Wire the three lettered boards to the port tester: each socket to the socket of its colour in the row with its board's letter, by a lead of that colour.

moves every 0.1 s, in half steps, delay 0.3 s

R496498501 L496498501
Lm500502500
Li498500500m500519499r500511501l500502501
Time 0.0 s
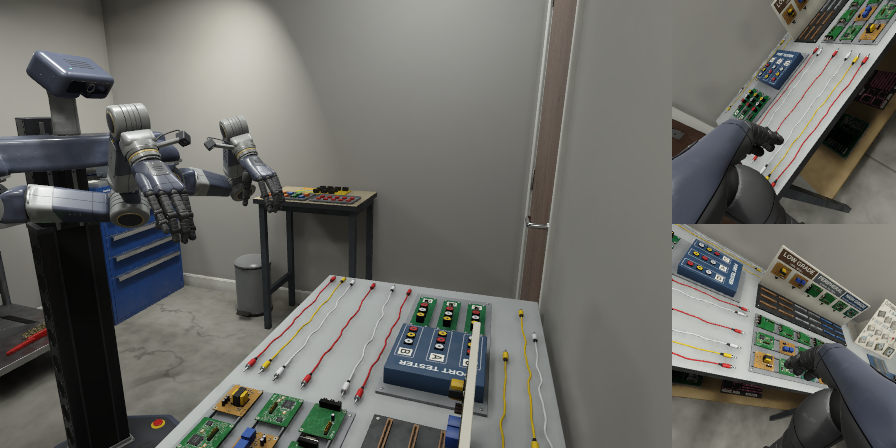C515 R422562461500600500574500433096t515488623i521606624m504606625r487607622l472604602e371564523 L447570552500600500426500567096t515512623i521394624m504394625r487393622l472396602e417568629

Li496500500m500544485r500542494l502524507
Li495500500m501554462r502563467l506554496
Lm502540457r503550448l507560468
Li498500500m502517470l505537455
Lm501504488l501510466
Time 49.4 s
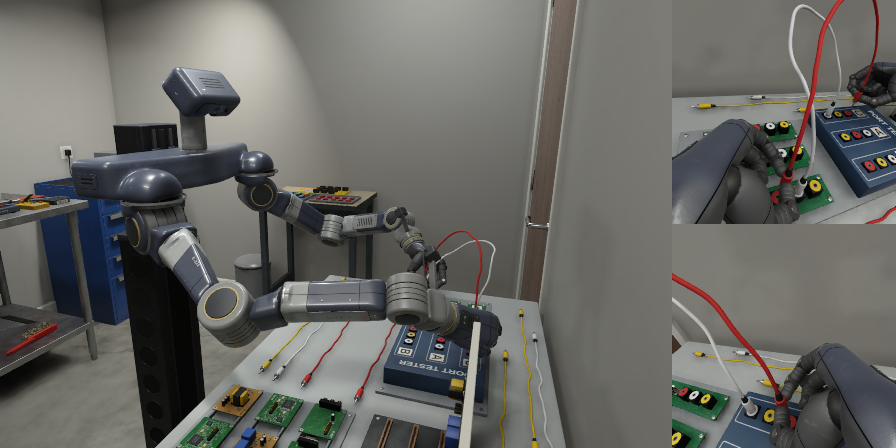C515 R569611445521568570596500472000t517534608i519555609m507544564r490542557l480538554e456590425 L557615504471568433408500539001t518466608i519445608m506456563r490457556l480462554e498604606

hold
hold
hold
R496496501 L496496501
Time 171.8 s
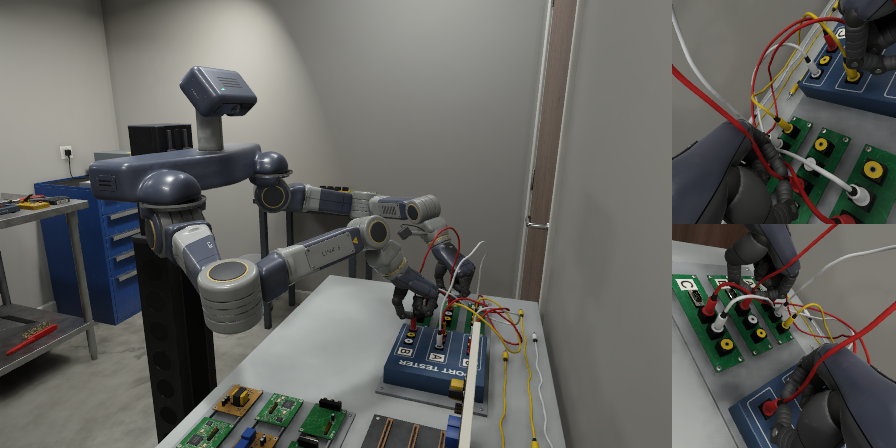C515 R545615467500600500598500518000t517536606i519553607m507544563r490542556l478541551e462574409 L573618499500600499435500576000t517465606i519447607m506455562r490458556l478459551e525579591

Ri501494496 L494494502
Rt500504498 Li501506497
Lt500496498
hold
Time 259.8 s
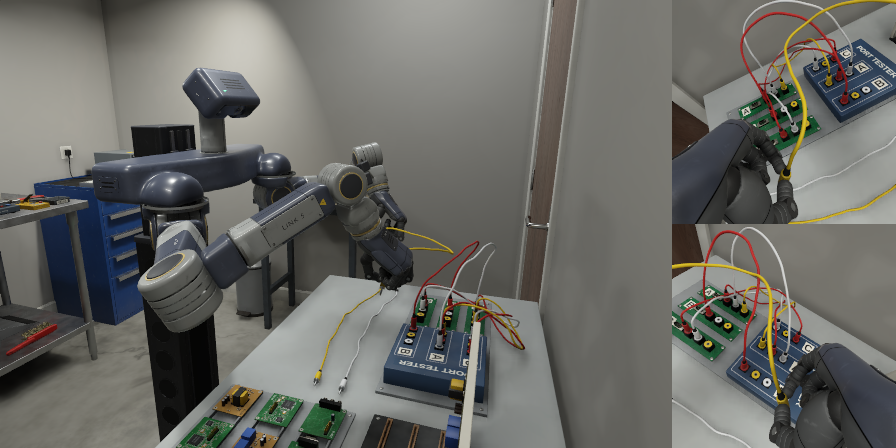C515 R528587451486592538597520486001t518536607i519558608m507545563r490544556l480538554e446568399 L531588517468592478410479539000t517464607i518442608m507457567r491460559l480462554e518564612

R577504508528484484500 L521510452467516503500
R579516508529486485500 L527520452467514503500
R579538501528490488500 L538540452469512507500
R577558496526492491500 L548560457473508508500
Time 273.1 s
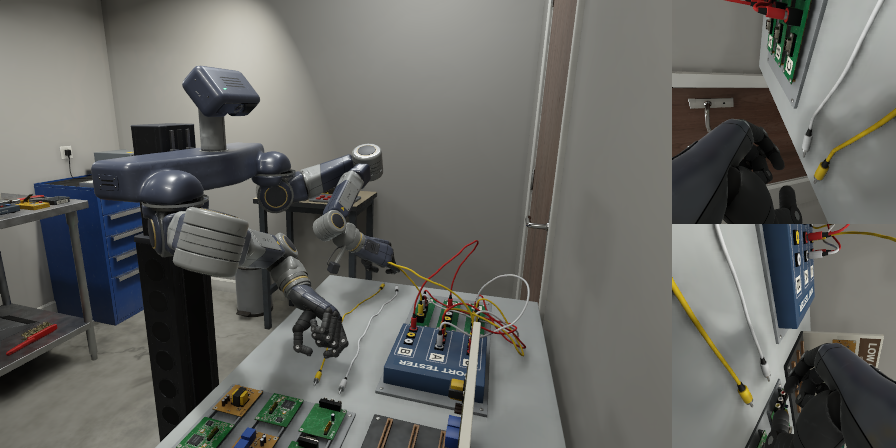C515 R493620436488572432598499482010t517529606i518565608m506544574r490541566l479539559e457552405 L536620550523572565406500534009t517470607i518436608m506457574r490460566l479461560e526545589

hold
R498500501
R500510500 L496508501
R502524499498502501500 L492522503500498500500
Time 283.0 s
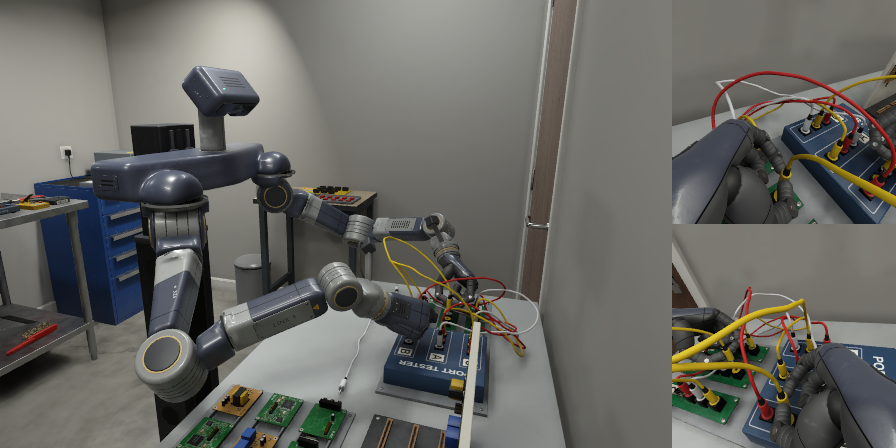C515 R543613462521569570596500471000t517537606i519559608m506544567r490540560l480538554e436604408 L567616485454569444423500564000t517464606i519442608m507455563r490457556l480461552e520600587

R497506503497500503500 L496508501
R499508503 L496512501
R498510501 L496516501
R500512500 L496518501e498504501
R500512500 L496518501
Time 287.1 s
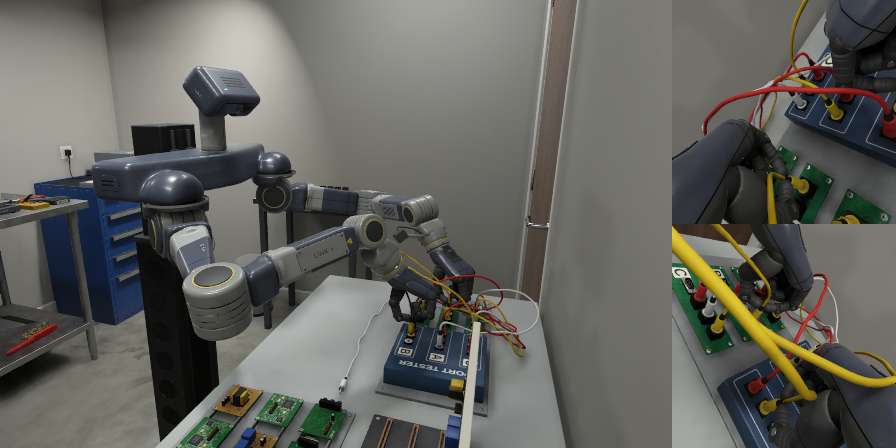C515 R542613460499600500598501518000t517536606i519555608m506543574r490540566l478539559e457574405 L568616486500600500435500576000t517464607i519446608m507456574r490460567l478461559e529576581

R499522503t500504498i501494498m500500497r500500497 L496522501t501496497
R498528501m500500497l501500497 L499528503m500500497r500500497l501500497
R496536499501500502500m500500497r500500497 L499536503m500500497r500500497
R496540499t501504499m500500497l500500498 L499540503m500500497r500500497l501500498
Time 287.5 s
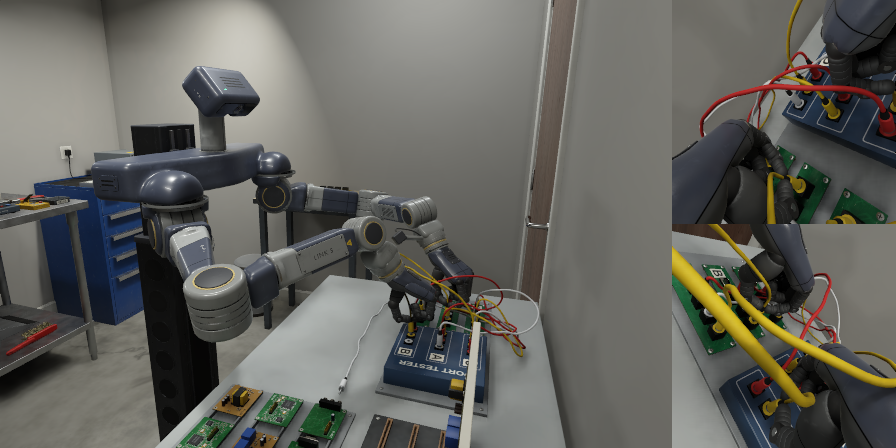C515 R542614461500600500598500518000t518536605i519554607m506543573r490540565l479539558e458575405 L568617486501600499435501576000t517464606i519446608m507456573r490460565l479461558e529576582

R496548499m500500497r499500497l500500498 L497548503m500500497r500500497l500500498
R496548499 L498548501
Rm500500497r500500497l500501498 L498548501m500500497r500500497l500500498
hold
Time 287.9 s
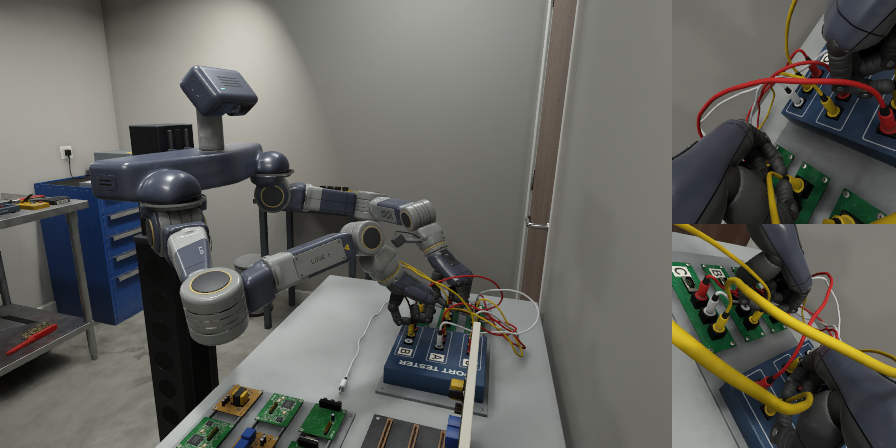C515 R543615461502600500598498518000t517536604i519555605m506543569r491540561l479539555e457577405 L568619486502600497435503576000t517464604i519445606m507456569r490460561l479460555e529578582

Rm500500497r500501498l500501498 Lm500500497r500499498l500499498
hold
R498544501m500501498r500501498l500501498 L498544501m500499498r500499499l500499499
R498528501e503498501 L498528501
R498510501e501486497 L498510501r500499499l500499499
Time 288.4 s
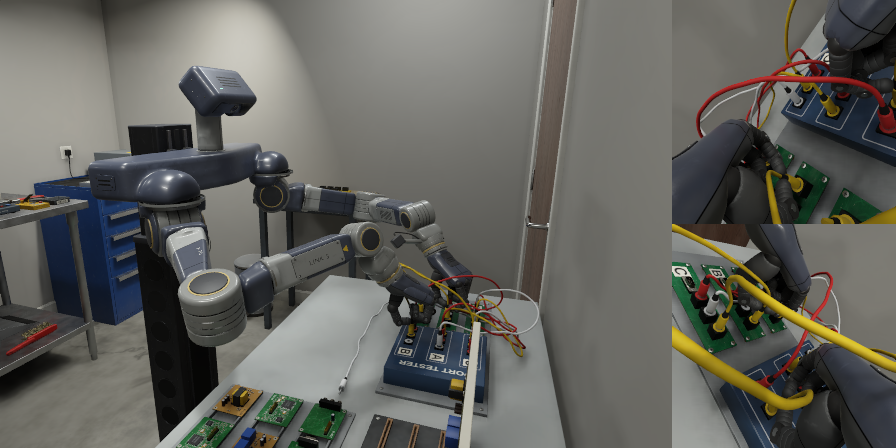C515 R542616461503600501598497518000t517536603i519556605m507544565r490541558l478541553e457578405 L568619486502600497435504576000t517464603i519445605m507456565r490460558l479460553e529579582

R496492499m500501499r499502499 L498492501
R496478499 L497480503
R494478502 L494478502m500500499r499499499
Rt501505498
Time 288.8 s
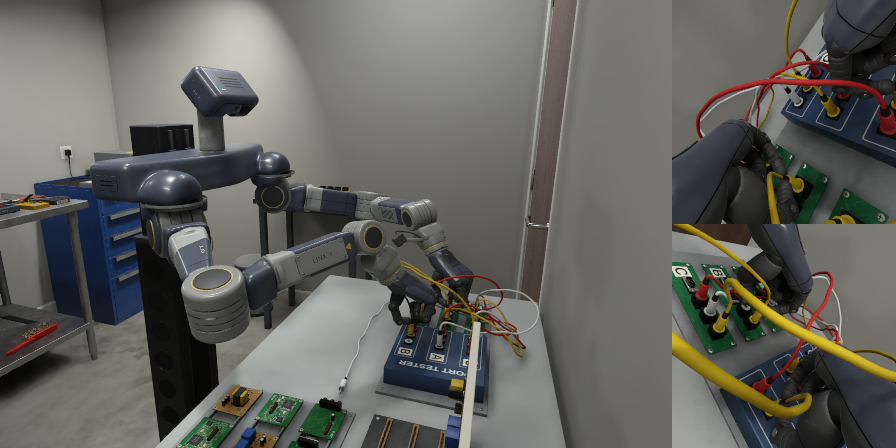C515 R543615461500600500598500518000t517536605i519554606m507545563r490541556l478542551e457576405 L568618486500600499435501576000t517465605i519446607m507455563r490459557l478459552e529578582

Rt501503499m500500501r500500501 Li501505497r499499499
Rt501503499l501500501 Lt500495498r500499499
Rt501504498i501495497
Lt501494497i501505497
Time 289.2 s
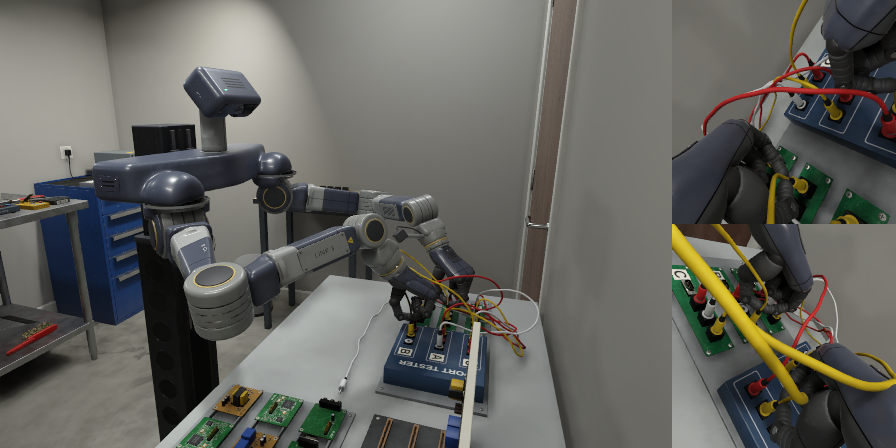C515 R543612461499600500598501518000t517537606i519553608m507545563r490543556l478542551e458574405 L568616486500600500435500576000t518464606i519448608m507455562r490458556l478458551e529576582

Ri501494497
R496496501l500500499 L497494503
R495490498t500501499i500499498m500500502r500499501l500499501 L498488507t500498498i500501498m500501503r500501502l500500501
R491480493t500496500i499506499m500500504r500498504l500498504 L500480513t500503499i499494499m499502507r500502506l501502505
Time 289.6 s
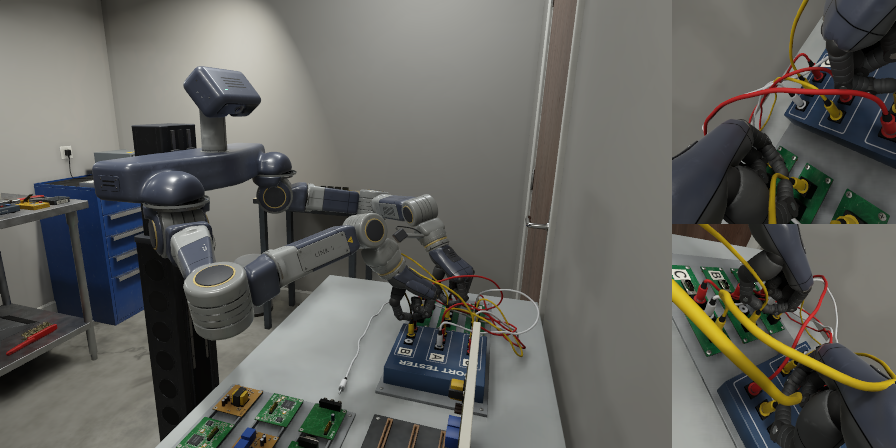C515 R542612461499600500598501518000t517537606i519553608m507545563r490543557l479542552e457574405 L568616486500600500435500576000t517463607i519448608m507455562r490457556l478458551e529576582

R486468484497500499500t500492500i499511499m500497507r500498508l501498507 L499468522502498499500t500507501i499489500m499502509r500503507e500478513
R480462473496502499500t500492501i499511500m500499508 L498460535506496498500t500508502i498489500m500500506r500501507l501502506
R469452462490506502500t500495500l501500504 L489452553511490494500t500505500i499493500m500500503
R456448454482510502500m500501504r500500502l500500502e473452484 L478448569516484492500m500500502r500500502
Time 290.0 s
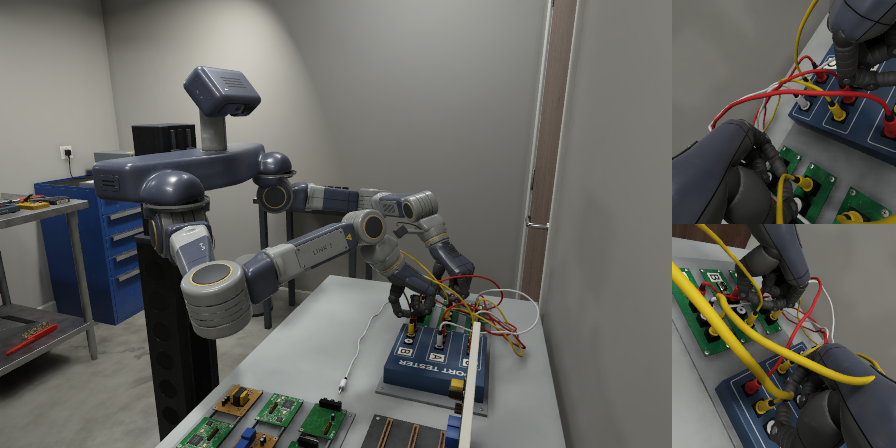C515 R541609459500600500598500518000t517536606i519556607m507545566r490541560l478540554e457573405 L568613488500600499435501576000t517464606i519444607m506457567r490459560l478460554e529575583

R446456458477512500500e469450486 L466458576520480491500m500500502r500500502l500500501
R443474465473514501500e473456489 L459474574523476487500r500500501l500500501
R447490470471516502500e483460495 L459490570527474486500m500499502
R454502472471516502500e489466498 L462500565528474488500
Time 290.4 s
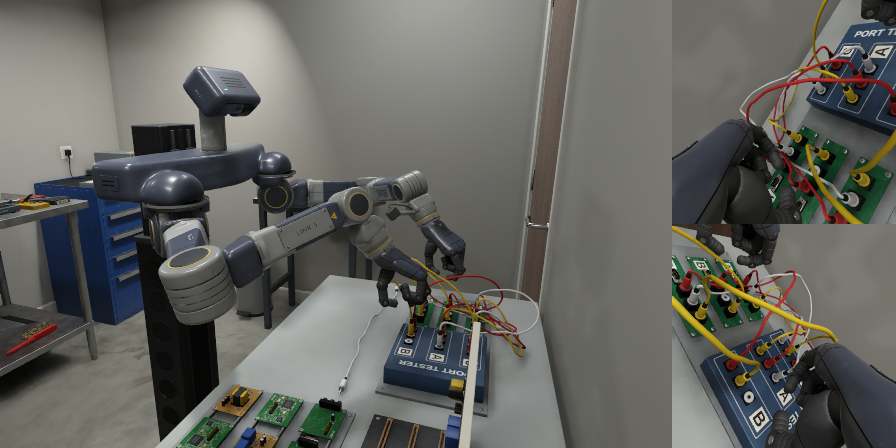C515 R534599450499599490599502512010t517529606i518565607m507544574r490540565l479539559e452566401 L566602501505600509429497570009t517470606i518435608m506457572r490460565l479461559e528567589

R456510473471516502500e494470500 L465506563528474488500
R457516475472516504500e499472503 L467512563527474486500
R458520477471516502500 L469516562527474486500
R460526478471514502500 L471520561527474486500
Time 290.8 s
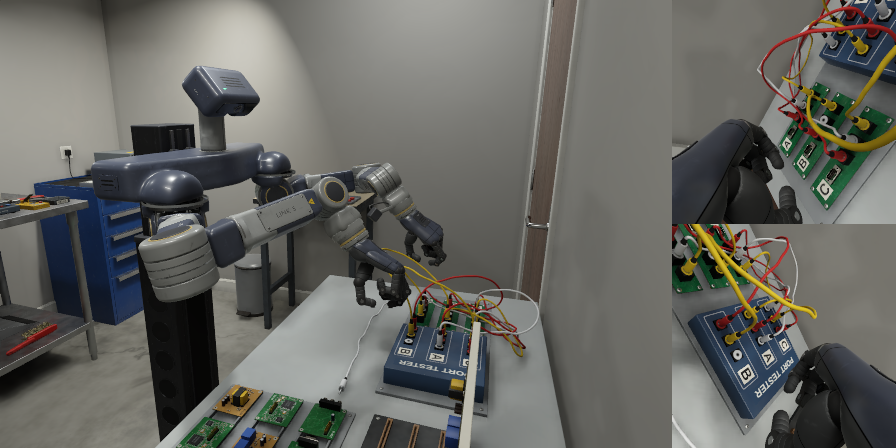C515 R523598443496595469600504500010t517529606i518565607m507544575r490540566l478539560e446557400 L557600516511595528416494554010t517470606i517435608m506456574r490460566l479461559e526558595

R462530478471514502500 L473524561527474486500e502476482
R462536478473516501500 L475532560525474487500e499460475
R462550478473516501500 L474544558526474489500e500452466
R463564479473514501500 L475556556526476489500e505466456
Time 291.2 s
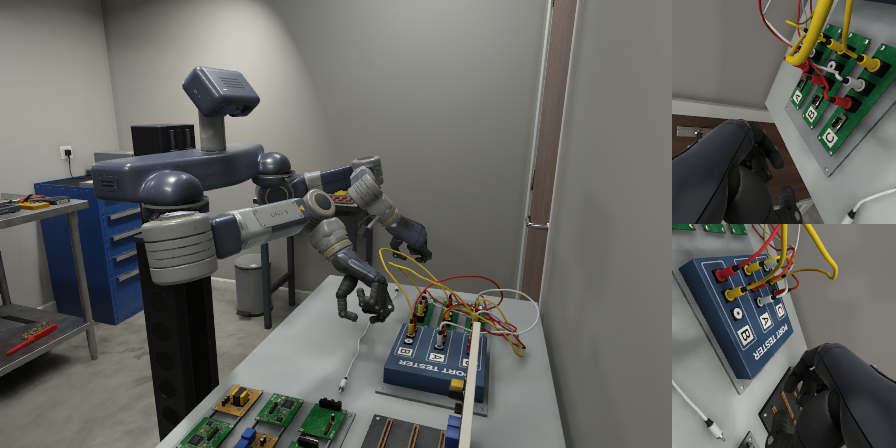C515 R514602437490586450599504488010t517529606i518565607m507544575r490540566l478539560e447552401 L551604531513586549407495535010t517470606i517435608m506456575r490460566l479461560e526553594

R473566484479510501500 L481560543518482491500e508488457
R484560491487506500500 L488558526511490494500e511510471
R490546497494504500500 L494544513506494498500
R494530500 L496530506
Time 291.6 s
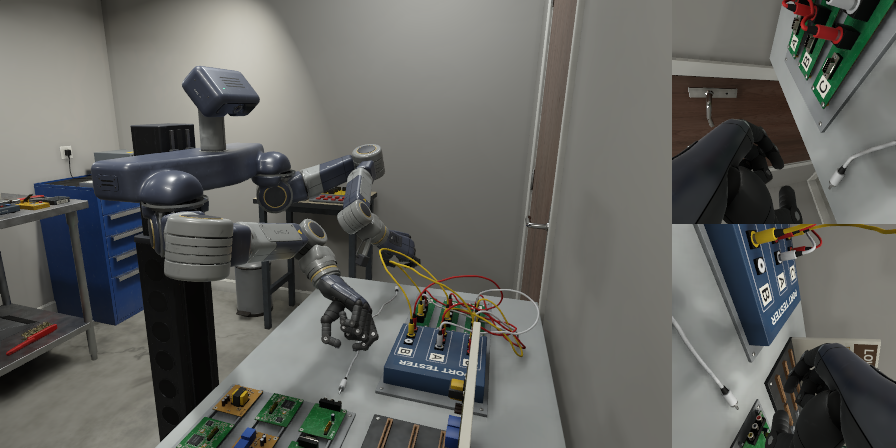C515 R506614431484575436597501476010t517529606i518565607m507544575r490540566l478539560e453553403 L546614544510574566401499517010t517470606i517435608m506456575r490460566l479461560e526544587

R496514501 L496514501
L498504501
hold
hold
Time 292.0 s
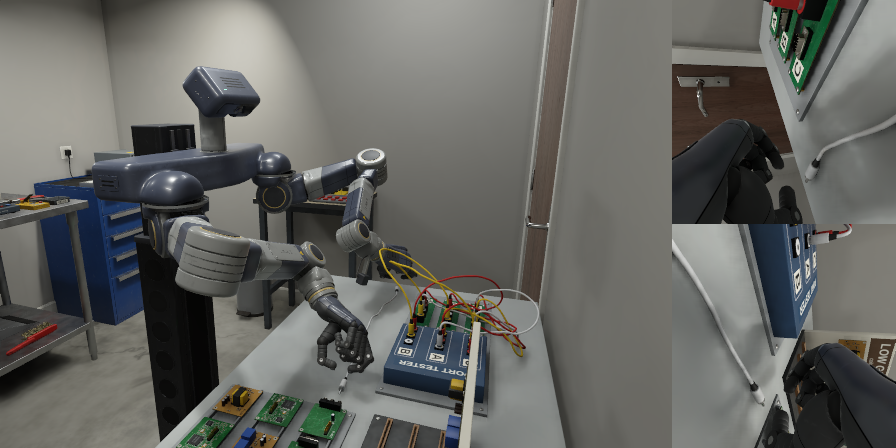C515 R504623430482572433596500474010t517529606i518565607m507544575r490540566l478539560e457558404 L545623546509572569401500513010t517470606i517435608m506456575r490460566l479461560e528548582

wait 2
R503516501 L498516501
R504532501498502501500 L500532500499500498500
R502532499 L500534500
R500524500e507508502 L500526500
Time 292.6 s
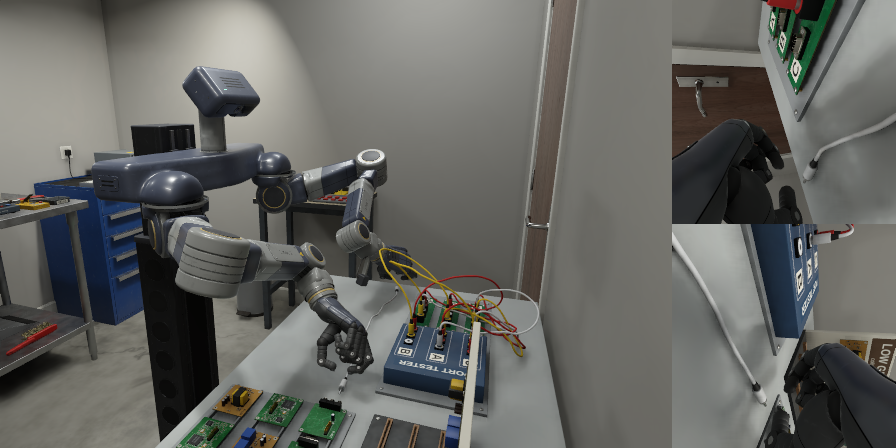C515 R505623430482572433596500474010t517529606i518565607m507544575r490540566l478539560e457559404 L545623546509572569401500513010t517470606i517435608m506456575r490460566l479461560e528548582

R496516501 L498516501
R497512503 L496510501
R498506501 L498506501
hold
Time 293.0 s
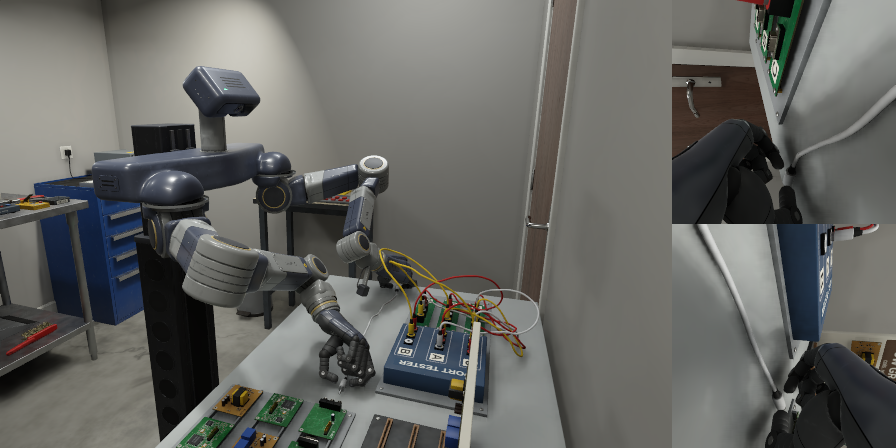C515 R505630430481572433596500473010t517529606i518565607m507544575r490540566l478539560e459562405 L546630546509572569401500513010t517470606i517435608m506456575r490460566l479461560e529553581

hold
hold
Ri499500501
hold
Rt501500501
L500498500
Lt501500500
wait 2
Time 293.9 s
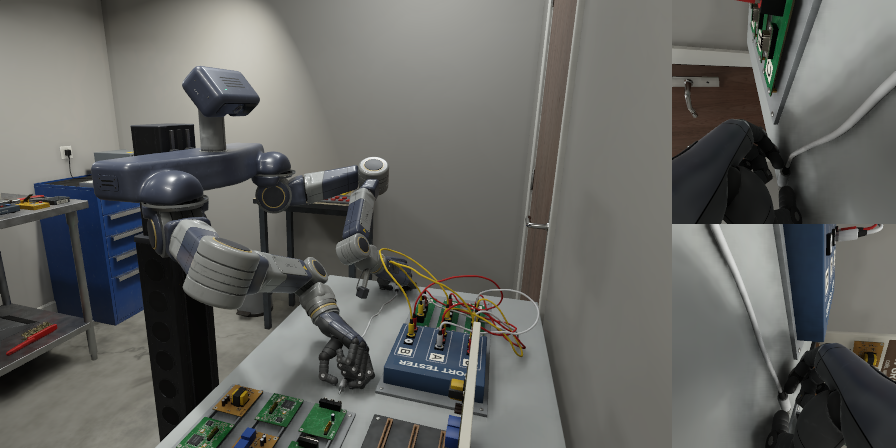C515 R505631430481572433596500473010t517529606i518564608m507544575r490540566l478539560e459563406 L546631546509572569401500513010t517471606i517435608m506456575r490460566l479461560e529554580

Rt501505500i501495500 L498502501t500495500i501505500
R498502501t500505500 L498504501
Ri500495500 L498504501i500505500
Ri500495500 Li500505500
Rt500501500
Rt501502500i501495500 Lt500499500i500505500
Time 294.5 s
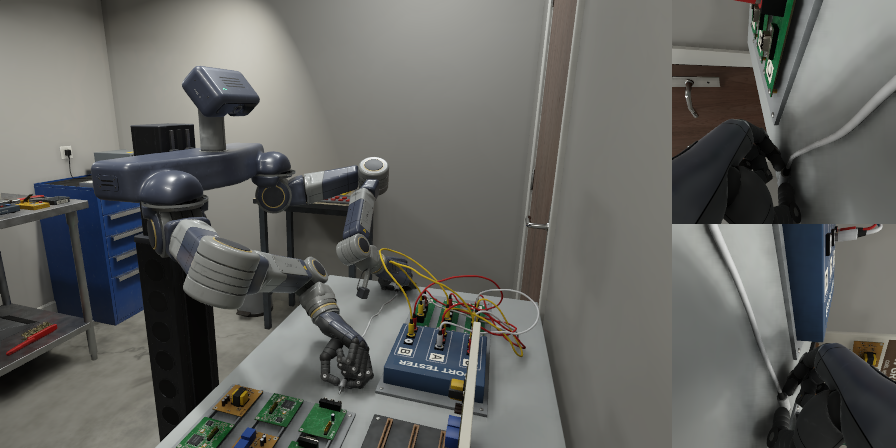C515 R505631430481572433596500473004t517533606i518561608m507544575r490540566l478539560e459563406 L546631546510572569401501513004t517467606i518438608m506456575r490460566l479461560e530554580

Rt500498500i500499500 Lt500498500i500505500
Rt501509494i502490494m500500498r500500499l501500499 Lt500501500i500501500
R496504499t503520487i504482487m500500497r500500497l501500497 Lt502491495i502509495m500500498r500500499l500500499
Rt504526481i506477481m500500497 Lt503480487i504518487m500500497r500500497l501500497
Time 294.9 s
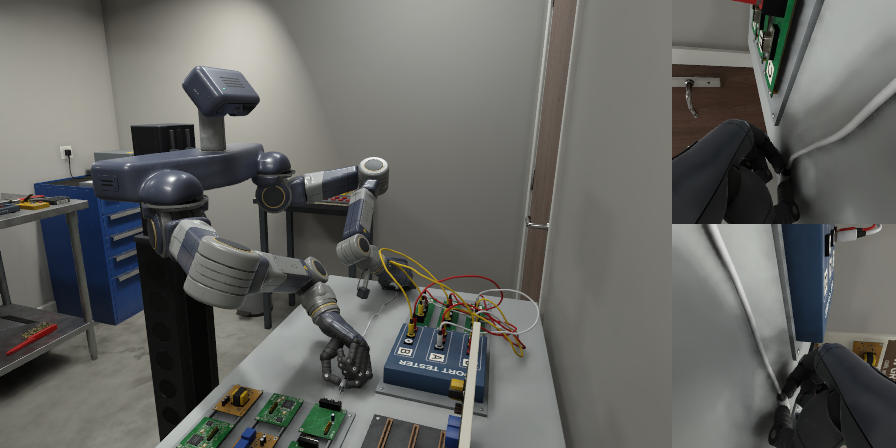C515 R506631430481572433596499473002t517534607i518558608m507544575r490540566l478539560e460563406 L546631546510572569401501513001t517465606i518442608m506456575r490460566l479461560e530554580

Rt504526482m500500497r500500497l501500497 Lt504474481i506524481m500500497
Rt504527481i506475481m500500497r500500497l501500497 Lt504475482m500500497r500500497l501499497
Rm500500497 Lt504474481i506525481m500500497r500500497l501500497
Rm500500497r500500497l500500498 Lm500500497r500500497l500500498
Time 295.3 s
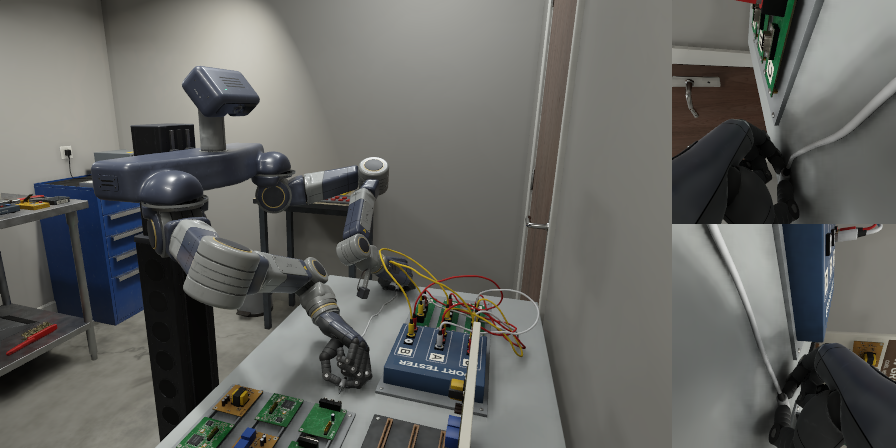C515 R505631430481572433596500473001t517535606i519557607m507544572r490540563l479539557e459563406 L546631546510572569401501513000t518465606i519442607m506456572r490460564l479461558e530554580

Lm500500497l501501499
Ri506474480m500500497r500501497l500500498 Li506526480
Ll501501500
Rm500500497l500501498
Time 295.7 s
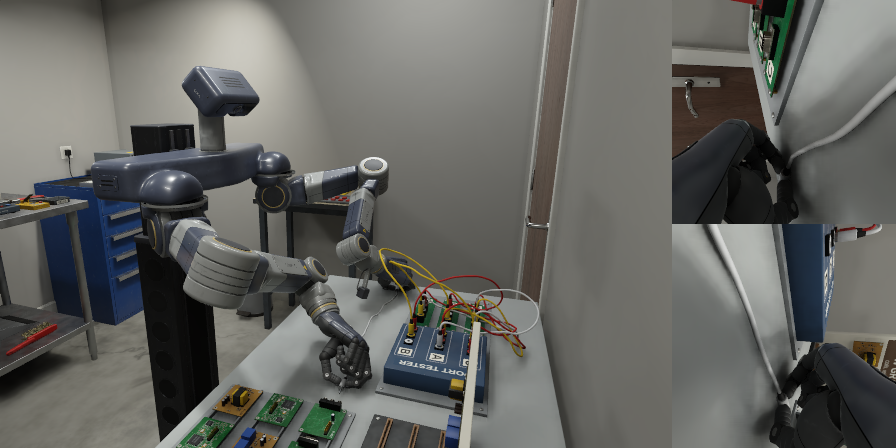C515 R505631430481572433596500473000t517536606i518558608m507544568r490540560l479539554e459563406 L546631546510572569401501513000t517464606i518442608m506456569r490460560l479461555e530554580

hold
Rm500501498r500501499l500501499
hold
hold
Rr499501499l500501500
hold
hold
Rr500501500l502497503
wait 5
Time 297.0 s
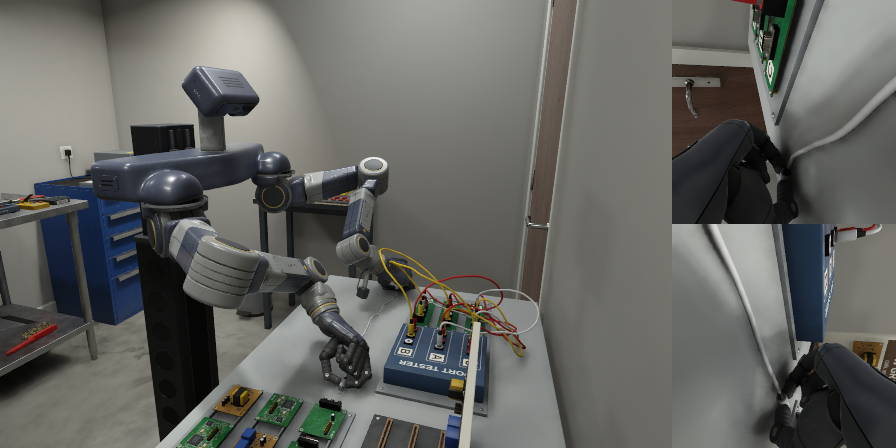C515 R505631430481572433596500473001t517536606i519558608m507545563r490543557l479538554e459563406 L546631546510572569401501513000t517464606i519442608m506456567r490460560l480462554e530554580

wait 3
R498496501503500501500 L497498499
R499486503 L497488497499500503500e498486501
R499472504506500498500 L494472496493502505500
R498460507513500495500 L494460496488504507500
R498450507521500494500 L495452498480508509500
R500446506529500492500e442476476 L497448497473510514500
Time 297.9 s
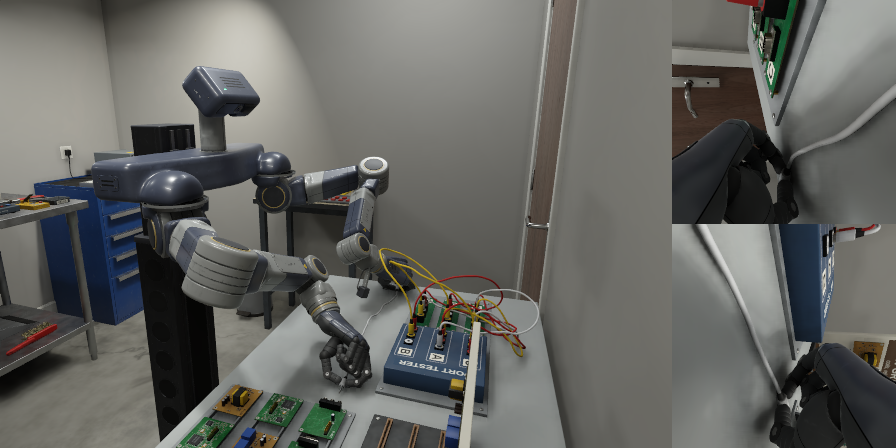C515 R505630430481572434596501473000t517536607i519558608m507545563r490543557l479538554e459563405 L546630545509572568401500513000t517464606i519442608m506456567r490460560l480462554e529553580

R505444507533502490500e438480476 L497444492469510515500e468490584
R509442507533502490500e439490479 L500442487469512515500e471522585
R514442510535500490500e445498484 L504442482467512516500e473536573
R517442513535500490500 L508442476467510516500e477532555
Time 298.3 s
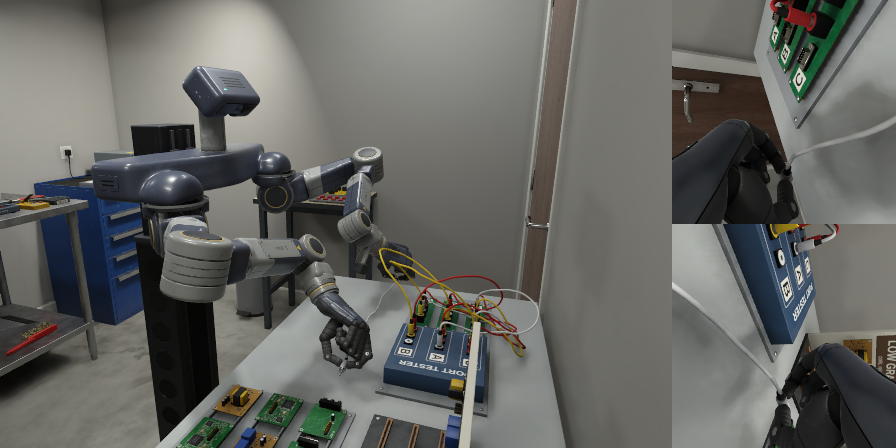C515 R506620432484582445596500473000t517536607i519557608m507545563r490543557l479538554e450558401 L545621544507582557402495519000t517464606i519442608m506456567r490460560l480462554e525546592

R522442513535500490500 L509442471467510516500e480520539
R524444515535500490500 L507444466467512516500e485516529
R524448515535500490500 L508446463467512516500
R524454515535500490500 L508450463467512516500
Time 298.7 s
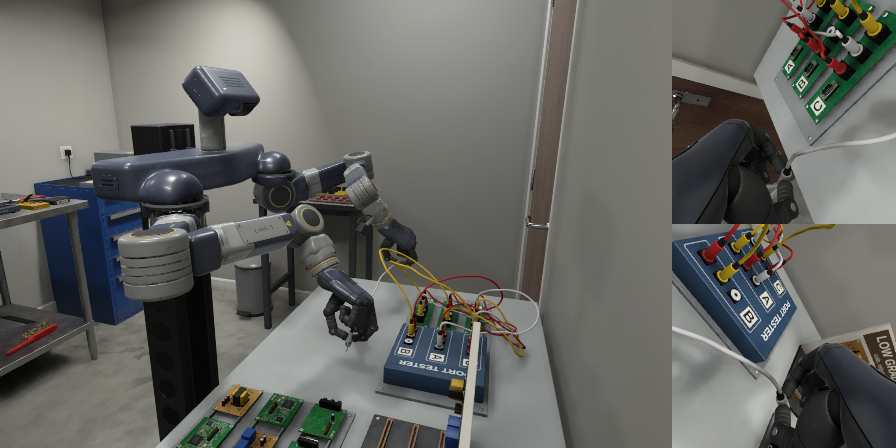C515 R509608435491594468596500472000t517536607i519557608m507545563r490543557l479538554e438557397 L546608539500594535405489529000t517464606i519442608m506456567r490460560l480462554e519551608

R524462515535500490500 L509458461467512516500
R524470515535500490500 L508464459467510516500
R526480512535502490500e493532498 L508470457467510516500
R524486508535502490500 L508474457467512516500
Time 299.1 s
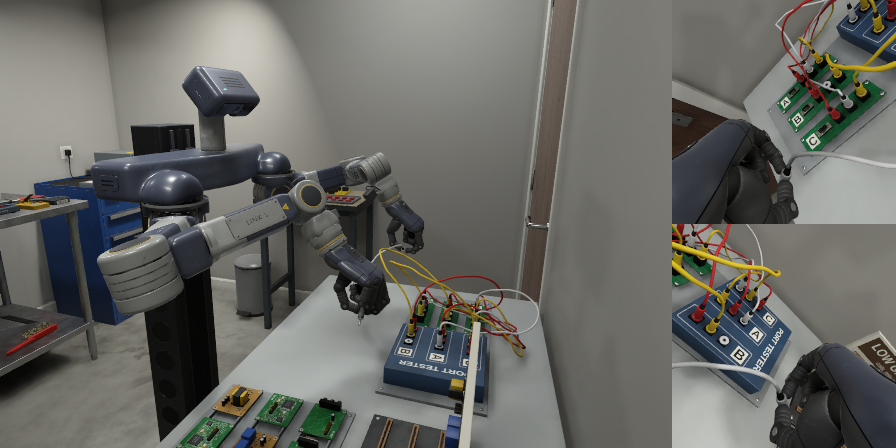C515 R515597439498600494596500473000t517536607i519557608m507545563r490543557l479538554e434561396 L547597530490599512410486541000t517464606i519442608m506456567r490460560l480462554e517555612

R524492508535500490500 L507482455467512516500
R523500511535500490500 L507488455467512516500e509544484
R525506510534502488500 L509492454466510517500e507546485
R525510510532500488500 L511498454466510517500
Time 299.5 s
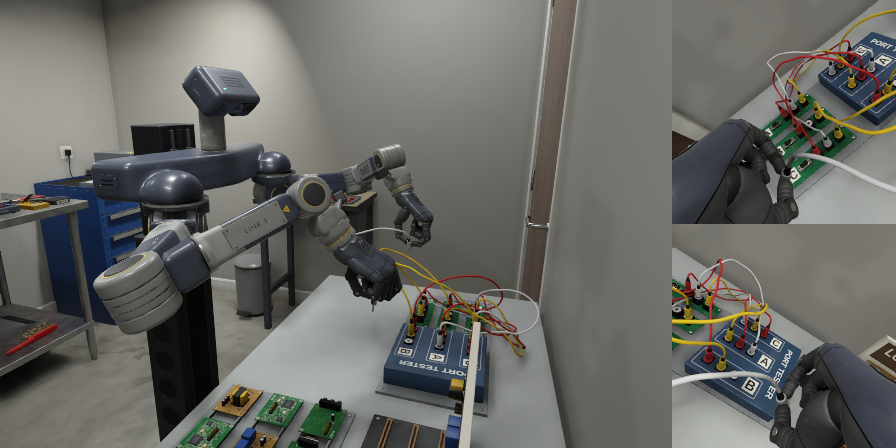C515 R521592443506598520596500472000t517536607i519557608m507545563r490543557l479538554e432568396 L549590520478597489415487552000t517464606i519442608m506456567r490460560l480462554e518563611

R526514514533500490500 L515506454467512516500
R528518520535500490500 L522514454467512514500
R531530527535500490500 L534534454469510513500
R533540533531502491500e507562525 L548556455471510515500
